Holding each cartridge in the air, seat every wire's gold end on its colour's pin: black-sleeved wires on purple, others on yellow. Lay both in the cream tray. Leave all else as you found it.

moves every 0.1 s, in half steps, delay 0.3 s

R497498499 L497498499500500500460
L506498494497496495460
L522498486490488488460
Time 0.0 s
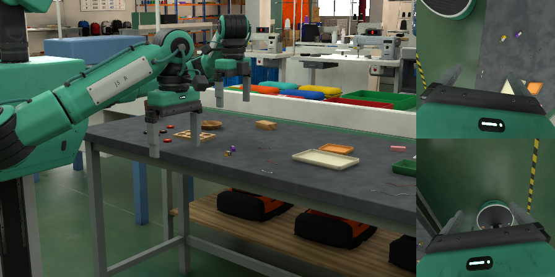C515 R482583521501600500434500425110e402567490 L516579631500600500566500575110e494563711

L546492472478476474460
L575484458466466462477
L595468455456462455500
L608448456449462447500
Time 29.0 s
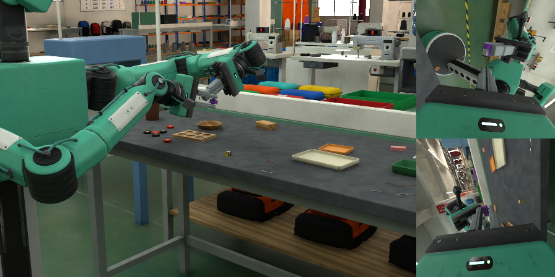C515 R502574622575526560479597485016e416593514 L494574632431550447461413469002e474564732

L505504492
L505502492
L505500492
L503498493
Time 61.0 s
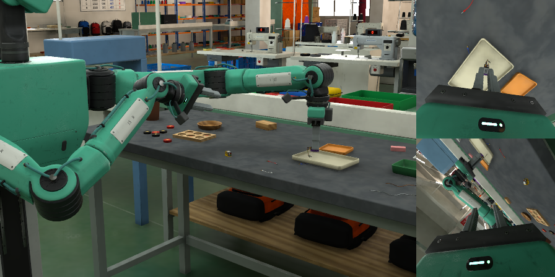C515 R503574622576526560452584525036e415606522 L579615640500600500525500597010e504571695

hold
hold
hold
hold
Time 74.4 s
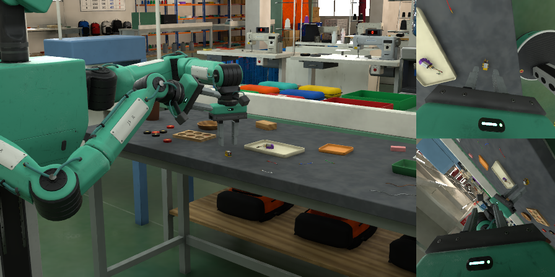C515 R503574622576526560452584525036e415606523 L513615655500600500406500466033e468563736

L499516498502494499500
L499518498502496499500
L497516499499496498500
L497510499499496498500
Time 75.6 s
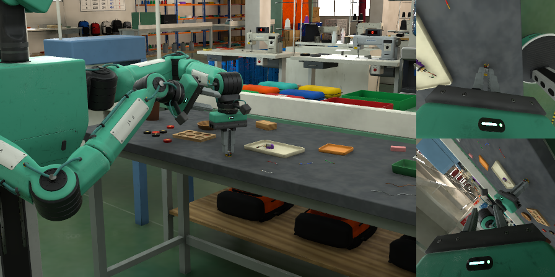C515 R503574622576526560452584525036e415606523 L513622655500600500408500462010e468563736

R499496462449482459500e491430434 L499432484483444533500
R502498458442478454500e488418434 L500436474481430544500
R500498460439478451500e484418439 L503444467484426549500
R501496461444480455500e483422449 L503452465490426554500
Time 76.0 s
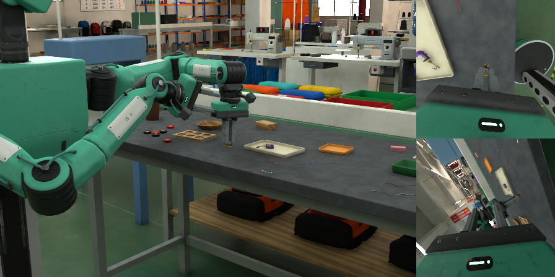C515 R503574618576526560462592508036e414600515 L513614654495600497412494452010e469563736

R499496465453484464500e484430460 L502458463496430560500
R499498472466488474500e486444471 L502464463501434564500e531512475
R499498479480492484500 L502468463506436568500
R498498489490496492500 L501468461511440572500
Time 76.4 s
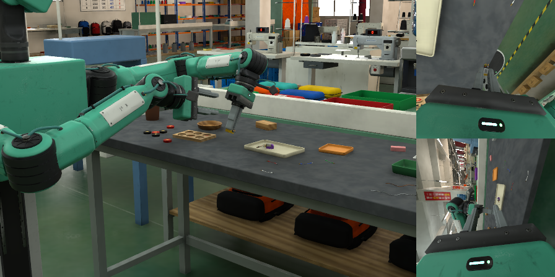C515 R504574609576526560498593462036e411583502 L514601648467591474459462417010e473565732

L501470461515446574500
R496498501 L502472463519454576500
L503472460523460578500
R497498499 L502472458525466582500
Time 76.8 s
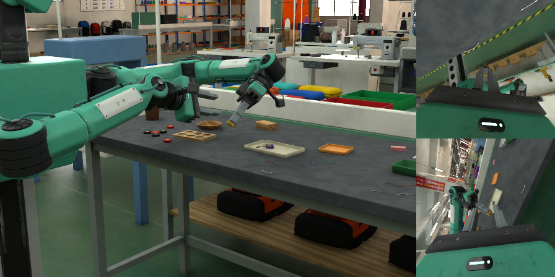C515 R504574604575526560514583447036e408574497 L515593638440565453531465412010e480567727

L499472458527472585500
L498470456529480584500
L497468454530486586500
L493468449531494587500
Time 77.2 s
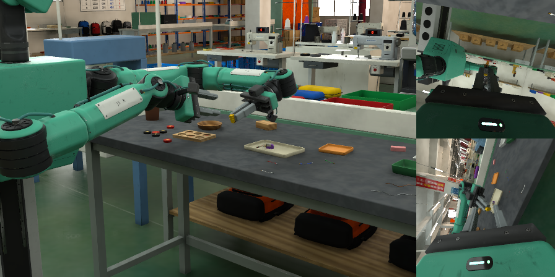C515 R504574604575526560513584447036e408574497 L516588629425532442564512424010e485570722

L489466447530502586500e525514469
L479466447526506573500
L470468450521508558500
L466478462512506533500
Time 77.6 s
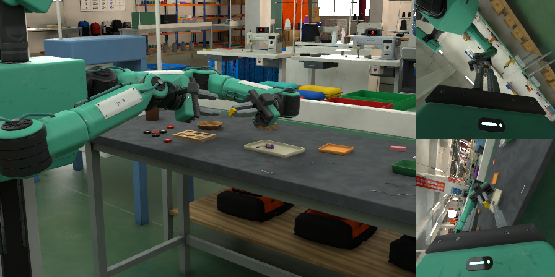C515 R504574604575526560513584447036e408574497 L516581619421494439543566439010e490574716

L472488475
L482492488
hold
hold
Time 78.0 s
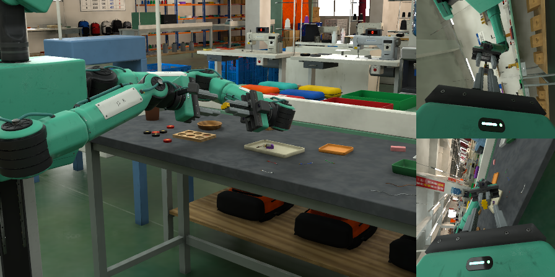C515 R504574604575526560513584447036e408574497 L511576610424475440514584447010e493575712

hold
L494498499
L491498497
L486498493
L483498492
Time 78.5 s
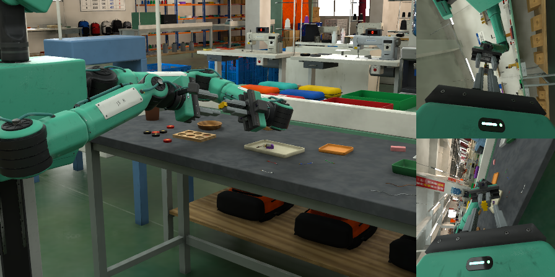C515 R504574604575526560513584447036e408574497 L509575608424474440514584447010e493575713

L483496492
L483496492
L488496493
R497498499500500500464 L492496495
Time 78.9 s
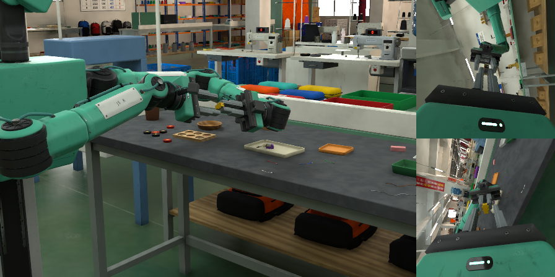C515 R504574604575526560513584447036e408574497 L507575607424474440514584447010e493575713

hold
hold
hold
hold
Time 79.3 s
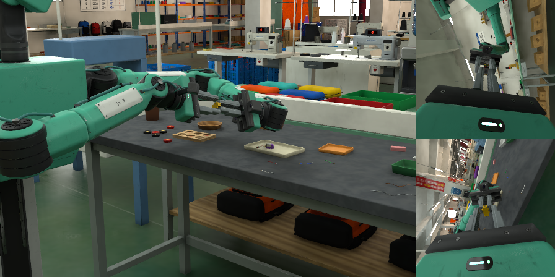C515 R504574604575526560513584447018e408574497 L504575605424474440514584447010e493575713

hold
hold
L497498499500500500518
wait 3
L498498501
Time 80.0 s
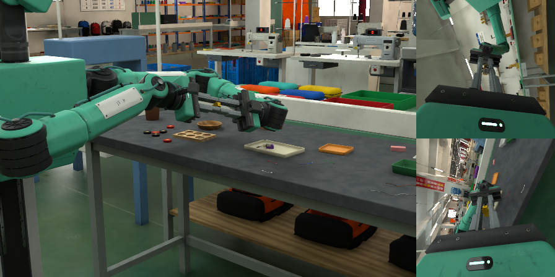C515 R504574604575526560513584447016e408574497 L504575605424474440514584447028e493575713

L510502512
L527508523498498497500
L546516530486494475500
L554522532472490454492
L551524527461488437500
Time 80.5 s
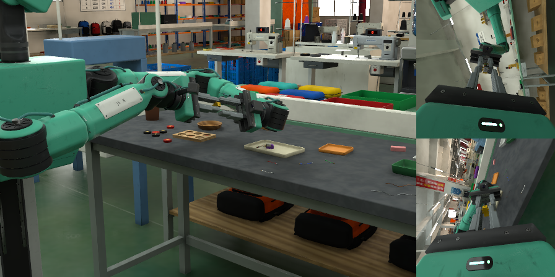C515 R504574604575526560513584447016e408574497 L506575606424474440514584447028e493575713

L546522520455490424500
R496498501508502505500 L541518516453496421500
R496498501515506512500 L538516514453500421500
R494496499526510521500 L535516513453504421500e514496481
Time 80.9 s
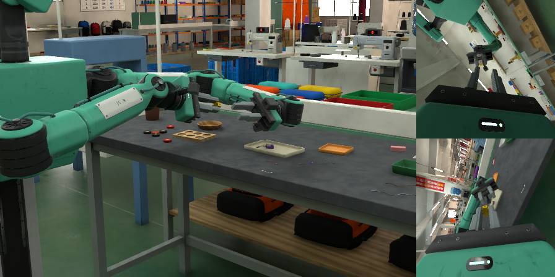C515 R504574604575526560513584447016e408574497 L517580613422487439541563435028e494576711

R494496499535512528500 L533516514453510421500
R494498499537512528500 L534516511453516421500
R496498501534510526500e500540512 L533516510454522422500
R496498501524508518500 L530514509457528423500
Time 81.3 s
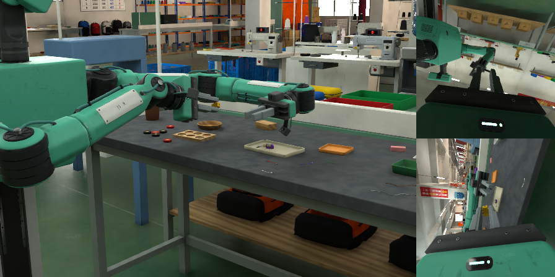C515 R504573604575527560500592460016e408579498 L528585617422516439561495421020e496576708

R497498499515506512500 L528514510458532425500
L528514510459536426500
L530514509462542427500
L528514510464546430500
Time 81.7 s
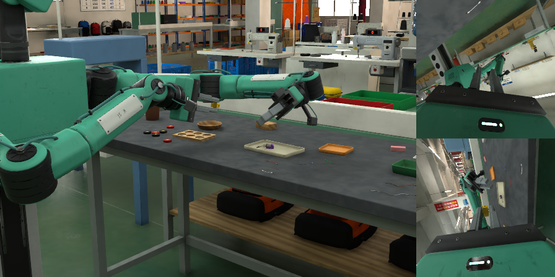C515 R503574604575526561481596481016e409588500 L536589619428540443525439425020e499576704

L527514509465552432500
R496498501 L530514509468556433500
L530516509472560435500
L528516510474564438500e507494486
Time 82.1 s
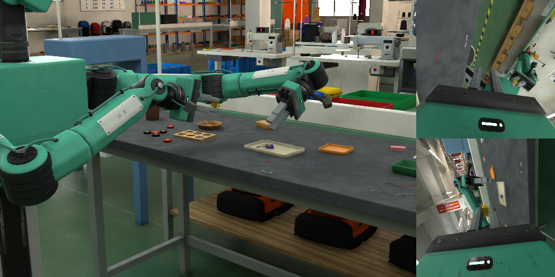C515 R504573604575526561480597483016e409589501 L543593622438561451464422448020e501576700

L527516509476566442500
L530516509479570442500
L530518509486574445500
L531520511489578447500
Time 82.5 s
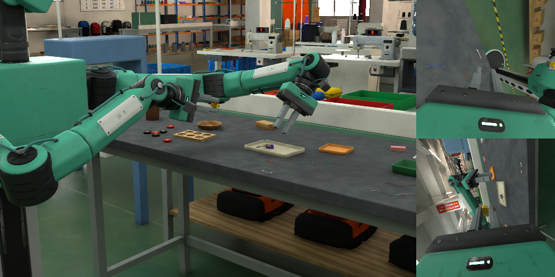C515 R503574604575526561480597483016e409589501 L550597624452579463416446493020e503576697

L530522509492580451500
L530524509495582456500
L533528510500582460500
L533534510504582462500
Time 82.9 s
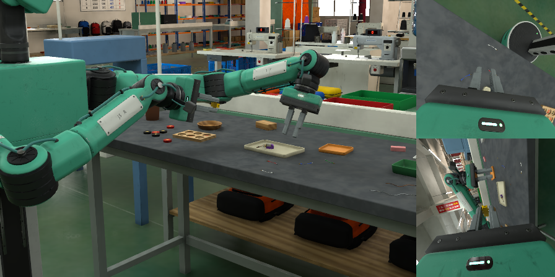C515 R503573604575526561480597483016e409589501 L558602626469592476414484549020e504575695

L530540509509582466500
L523544509512576471500
L513546506512562478500
L505542504506536487500
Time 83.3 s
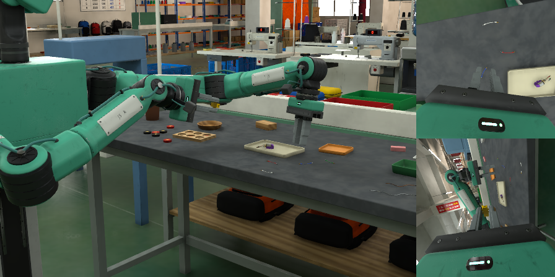C515 R503574604575526561480597483016e409589501 L565609628488599491458503591020e504576693

L498532501
L497518499
L496504498500500500500
hold
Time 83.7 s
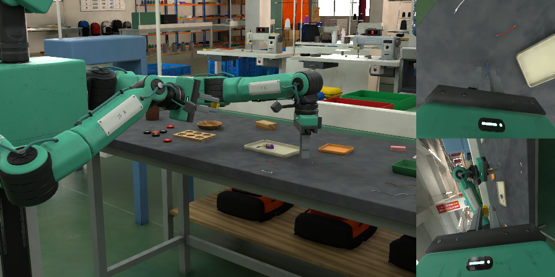C515 R503574604575526561480597483016e409589501 L568618629500600500495500600020e503578694

L497496499
hold
L499504503500504500500
L499510503502508499500
L499510503502508499500
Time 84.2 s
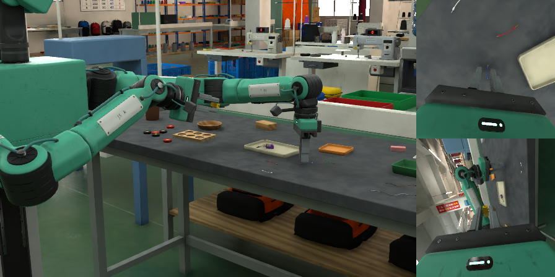C515 R503573604575526561480597483016e409589501 L568621629500600500496500600020e503579695

L500508500500506500500
L498506501
L498504501500500500480
hold
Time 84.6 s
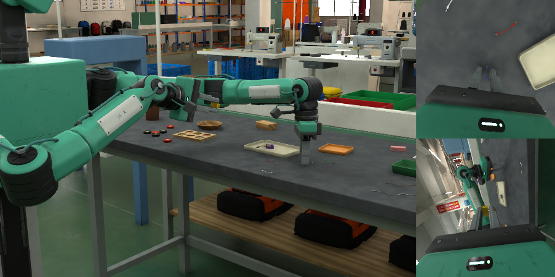C515 R503574604575526561480597483016e409589501 L569623630500600500500500600020e503579695

L497502499
hold
hold
hold
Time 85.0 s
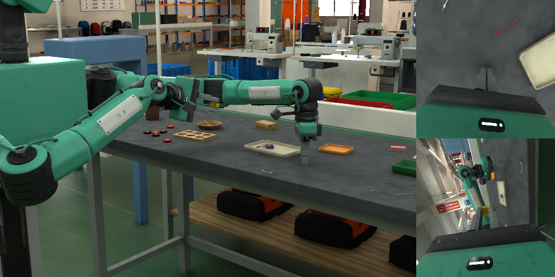C515 R503573604575526561480597483016e409589501 L569624630500600500501500600002e503579695

hold
hold
hold
hold
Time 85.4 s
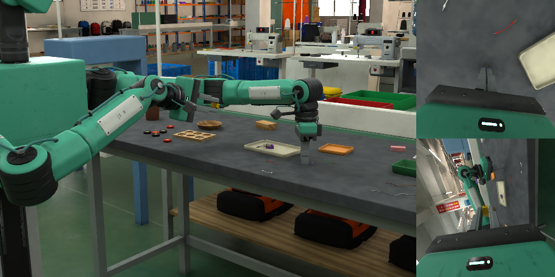C515 R503573604575526561480597483016e409589501 L569624630500600500501500600002e503579695

hold
L497504499
R497498499
hold
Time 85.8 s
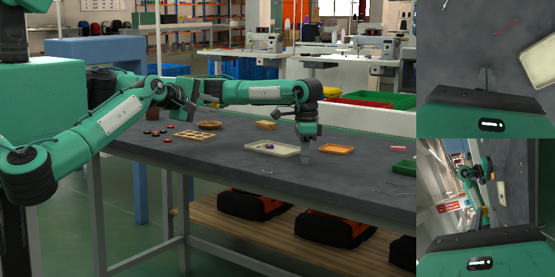C515 R503573604575526561480597483016e409589501 L569624630500600500501500600002e503579695

hold
L497484499
L494460499498496501500
L478424500494476509500
L457400500489454519500
L435400499486434530500
L419414500488422536500
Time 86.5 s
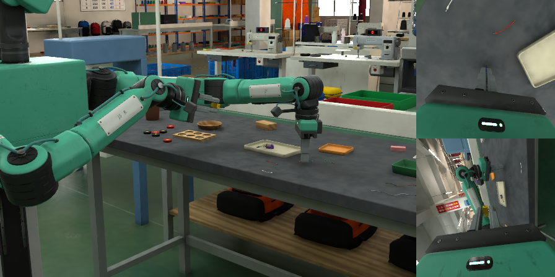C515 R504574604575526561480597483016e409589501 L569620630500600500500500600002e503579695

L412426500492418543500
L409434500496418548500
L412442500501422552500
L412446500506424556500e477486539
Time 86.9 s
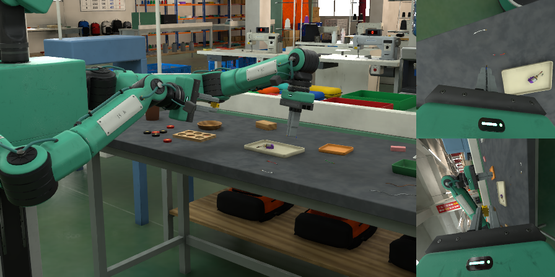C515 R503573604575526561480597483016e409589501 L556600630483598487455504589002e502575699

L411446499510426560500e474484541
L412446500514432562500
L407446496518434567500
L402448492520438568500
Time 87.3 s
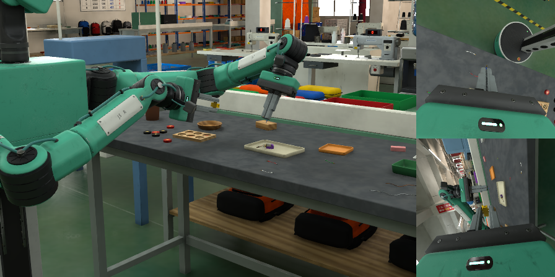C515 R503573604575526561480597483016e409589501 L539589630463589471417483553002e496572708

L394452481523444568500
L388460468525452567500
L405484450519468552500
L432508439512480533500
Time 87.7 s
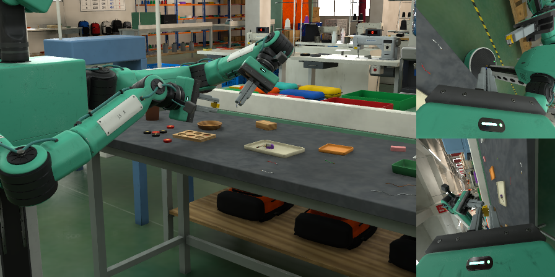C515 R503574604575526561480597483016e409589501 L517576629443568454424435498002e489569718

L459516448506490517500
L478516466
L488508482
hold
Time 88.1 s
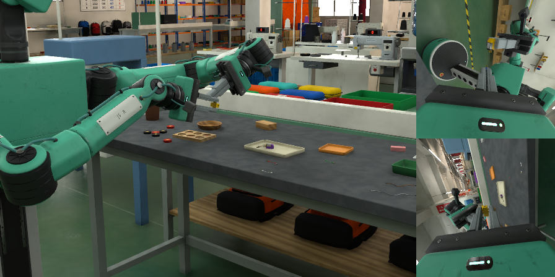C515 R503573604575526561480597483016e409589501 L499572621433552447455415472002e485568723

hold
hold
hold
hold
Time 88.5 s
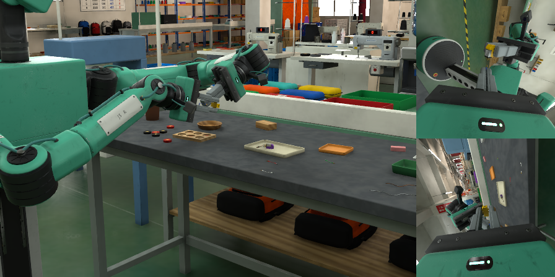C515 R503573604575526561480597483016e409589501 L495575614432550446460413469002e486569721

hold
hold
hold
hold
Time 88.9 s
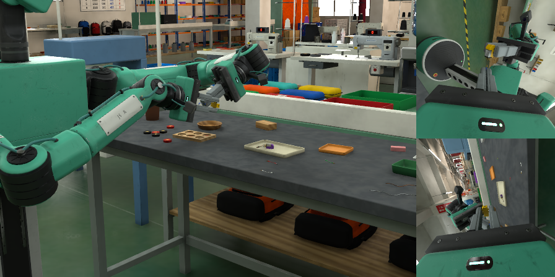C515 R503573604575526561480597483016e409589501 L495575614432550446460413469002e486569721

hold
hold
hold
hold
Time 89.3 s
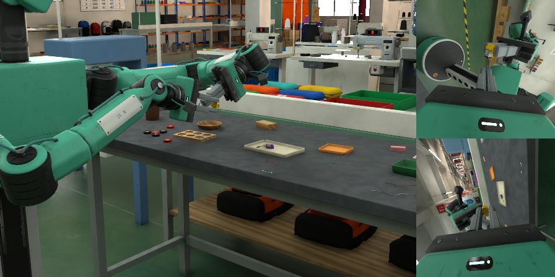C515 R503573604575526561480597483016e409589501 L495575614432550446460413469002e486569721

hold
hold
hold
hold
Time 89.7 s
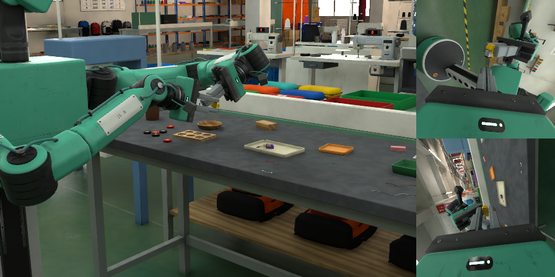C515 R503573604575526561480597483016e409589501 L495575614432550446460413469002e486569721

hold
hold
hold
hold
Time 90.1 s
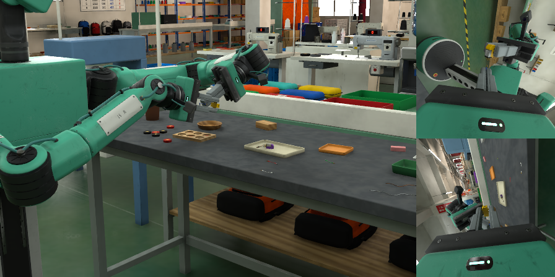C515 R503573604575526561480597483016e409589501 L495575614432550446460413469002e486569721

hold
hold
hold
hold
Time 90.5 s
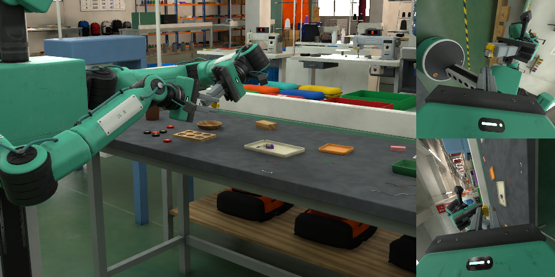C515 R503573604575526561480597483016e409589501 L495575614432550446460413469002e486569721

hold
hold
hold
hold
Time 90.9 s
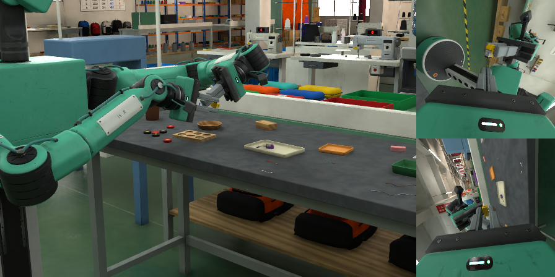C515 R503573604575526561480597483016e409589501 L495575614432550446460413469002e486569721

hold
hold
hold
hold
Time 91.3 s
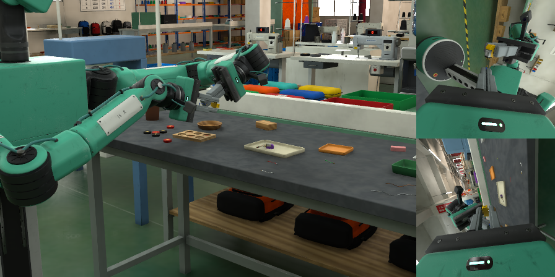C515 R503573604575526561480597483016e409589501 L495575614432550446460413469002e486569721

hold
hold
hold
hold
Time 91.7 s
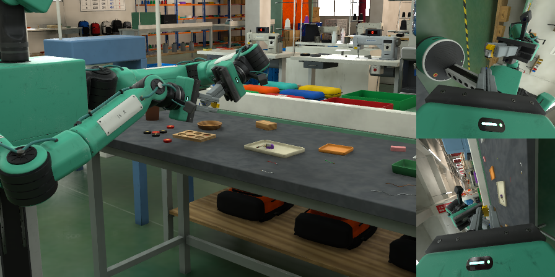C515 R503573604575526561480597483016e409589501 L495575614432550446460413469002e486569721

hold
hold
hold
hold
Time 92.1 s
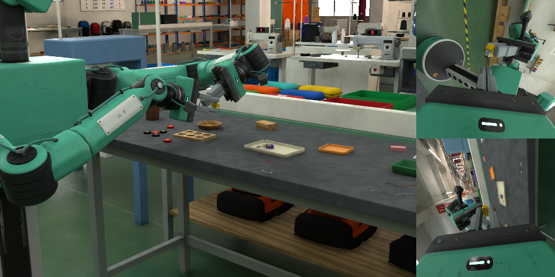C515 R503573604575526561480597483016e409589501 L495575614432550446460413469002e486569721

hold
hold
hold
hold
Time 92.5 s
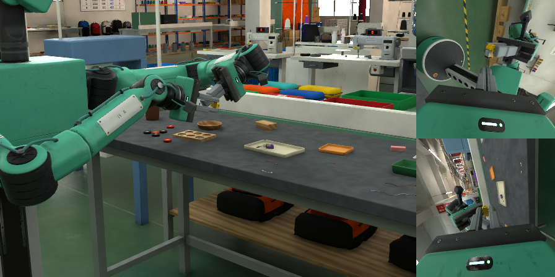C515 R503573604575526561480597483016e409589501 L495575614432550446460413469002e486569721

L502500496
L507500493
L507498493
L505498492
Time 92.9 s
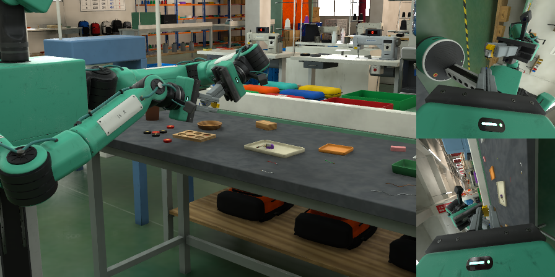C515 R503573604575526561480597483016e409589501 L495575614432550446460413469002e486569721

L503498493
L501498494
L499496496
L499496496
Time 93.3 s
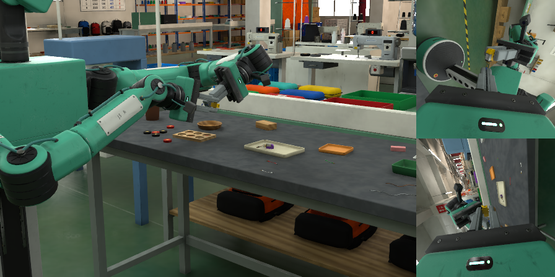C515 R503574604575526561480597483016e409589501 L497575613432550446460413469002e488570719

L501498494
L503498493
L503498491
L503498491
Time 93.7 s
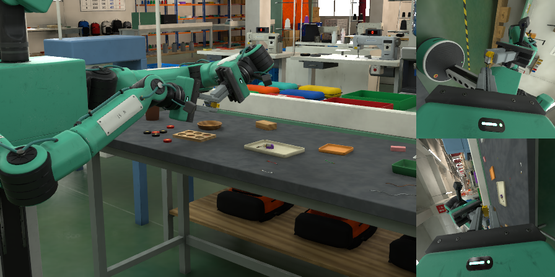C515 R503573604575526561480597483016e409589501 L497575612432550446460413469002e488570718

hold
L501498497
hold
hold
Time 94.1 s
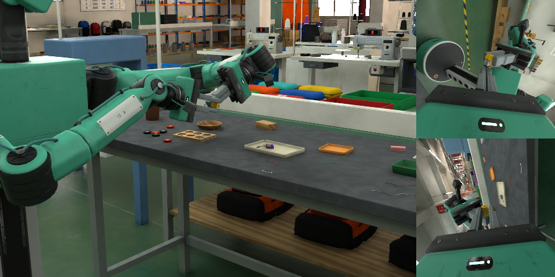C515 R504574604575526560480597483016e409589501 L498575610432550446460413469002e490571717

hold
hold
hold
hold
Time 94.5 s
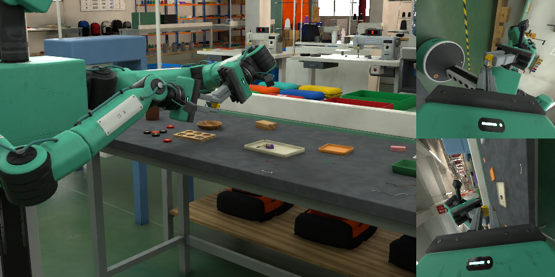C515 R504574604576526560480597483016e409589501 L499575610432550447460413469002e490571716

hold
hold
hold
hold
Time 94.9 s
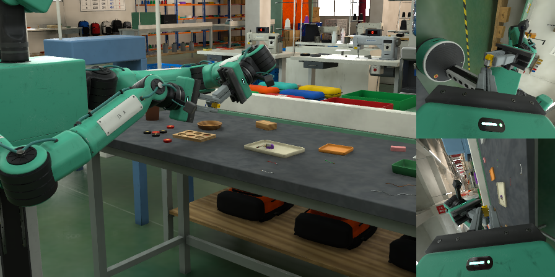C515 R504574604576526560480597483016e409589501 L499575610432550447460413469002e490571716

hold
hold
hold
hold
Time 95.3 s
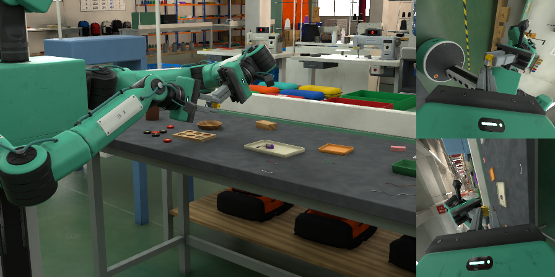C515 R504574604576526560480597483016e409589501 L499575610432550447460413469002e490571716

hold
hold
hold
hold
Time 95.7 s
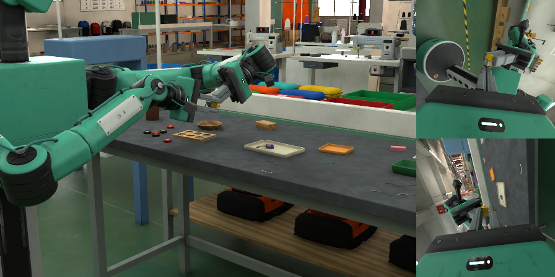C515 R504574604576526560480597483016e409589501 L499575610432550447460413469002e490571716

hold
L496498501
L495498503500498500510
L495498503500500500507
